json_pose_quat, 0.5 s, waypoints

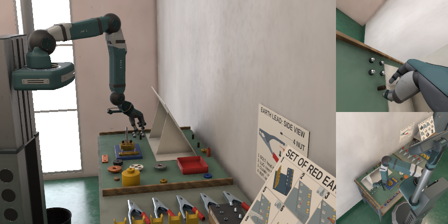R 424 317 58, 25 -9 -96, 52 86 5, 12, tips 15 28 125, 15 66 125, 7 43 74. Base. Camera 670 -1696 685, -5 97 -25, 100 5 -1
{"arm": {"position": [0.424, 0.317, 0.058], "rotation": [0.133, 0.269, 0.954, -0.010], "gripper": 0.012, "thumb": [0.015, 0.028, 0.125], "index": [0.015, 0.066, 0.125], "middle": [0.007, 0.043, 0.074]}, "base": [0.000, 0.000, 0.000]}

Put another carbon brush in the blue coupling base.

{"arm": {"position": [0.423, 0.318, 0.041], "rotation": [0.135, 0.267, 0.954, -0.012], "gripper": 0.011, "thumb": [0.015, 0.031, 0.125], "index": [0.015, 0.064, 0.125], "middle": [0.006, 0.043, 0.074]}}
